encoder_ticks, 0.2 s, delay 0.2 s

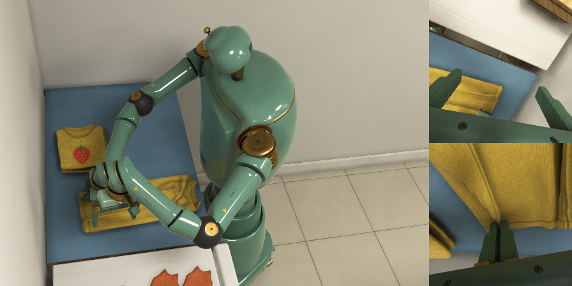R joints 76 -9 -90 49 77 -102 102, 583 7 33, 33 -28 -90, 17 96 -24, 3. L joints 80 44 -56 99 125 -138 14, 531 264 241, 14 2 -99, 99 10 14, 110. Torso joints 320. Base. Camera 666 1210 1620, -28 -62 -73, -94 31 10
2909,1945,1029,2605,2926,889,3212,3,2956,2549,1412,3171,3473,473,2213,110,320,0,0,2048

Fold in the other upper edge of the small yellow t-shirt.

2907,1932,1021,2592,2915,890,3210,2,2955,2550,1413,3170,3472,473,2212,110,320,0,0,2048
